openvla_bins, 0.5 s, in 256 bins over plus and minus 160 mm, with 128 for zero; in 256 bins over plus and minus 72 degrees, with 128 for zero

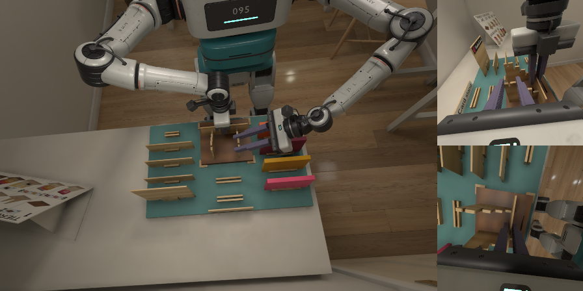R 20 -62 896, 9 37 92, -6 -92 38, 12. L 65 -8 812, -84 25 47, -6 -92 38, 33. Base. Camera 888, -8 -37 -93

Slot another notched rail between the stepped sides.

126 122 113 128 128 128 26 128 128 128 128 128 128 0 128 128 128
